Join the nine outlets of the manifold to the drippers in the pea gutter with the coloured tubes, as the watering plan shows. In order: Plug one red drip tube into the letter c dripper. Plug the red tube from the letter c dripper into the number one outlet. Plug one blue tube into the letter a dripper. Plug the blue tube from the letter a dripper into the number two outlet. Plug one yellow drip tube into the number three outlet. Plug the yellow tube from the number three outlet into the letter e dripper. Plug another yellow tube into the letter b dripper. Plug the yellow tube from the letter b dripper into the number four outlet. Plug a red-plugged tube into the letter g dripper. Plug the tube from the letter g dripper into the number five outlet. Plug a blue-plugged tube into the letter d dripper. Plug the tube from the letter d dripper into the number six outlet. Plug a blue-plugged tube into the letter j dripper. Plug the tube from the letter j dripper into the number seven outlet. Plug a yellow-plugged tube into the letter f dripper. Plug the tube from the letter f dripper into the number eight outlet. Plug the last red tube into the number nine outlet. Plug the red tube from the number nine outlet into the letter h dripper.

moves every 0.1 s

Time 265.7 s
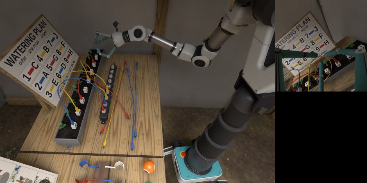C549 R436638454407536508536586535023t500482667i515509667m485509667e587636427

R557498452491497480500
R560508448491497478500
R560516447491497476500e521504489
R559523447491497475500e517504490
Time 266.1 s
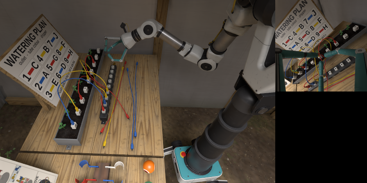C549 R452641440415553503552580529023t500482668i515509668m485509667e595638422

R557527447491498475500
R553530447491500474500
R543533445490506474500
R532534442488512473500e485504480
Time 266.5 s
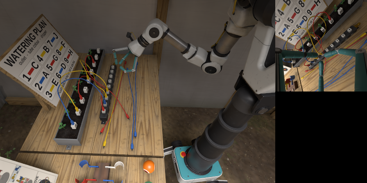C549 R471653422435576496574565519023t500482668i515509668m485509667e599639417

R521535441487519473500e475502488
R514536440487523474500e467499500
R511537441488526474500e461494516
R510537441490528474500e454491523
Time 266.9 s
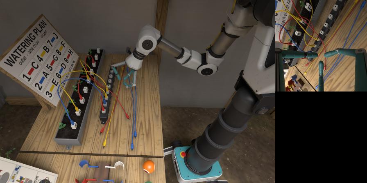C549 R477666403457590497590542491023t500482668i515509668m485509667e590640415

R510537442492530474500e449487522
R510537443494530475500e447488511
R510538445495529476500e450489500
R510540448496526478500e455490494
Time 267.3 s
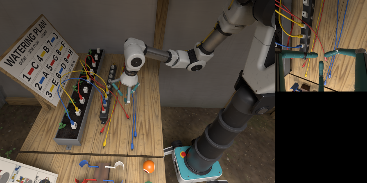C549 R481679385482598500590516460023t500482668i515509668m485509667e575636419

R508542455497520482500e463491495
R507543464499514487500e471491498
R505541473500509491500e479492501
R504535481500506494500e484493503
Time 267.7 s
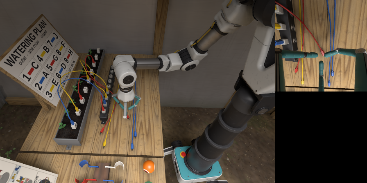C549 R484693374497600501584503446023t500482668i515509668m485509667e564634418

R503524488e490495503
hold
hold
hold
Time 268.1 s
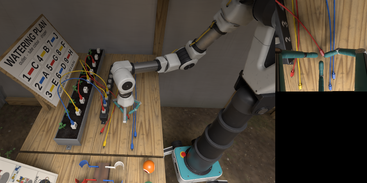C549 R485697372499600501583501444023t500482668i515509668m485509667e561632418

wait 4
R500500500
hold
hold
R501499499
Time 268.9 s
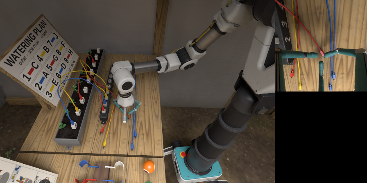C549 R484698372499600501583501444023t500482668i515509668m485509667e561632418

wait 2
R501505501502502501500e497498505
R500511503504503502500e494496508
R500516504505504502500e493495510
R500517504505503502500e494495509
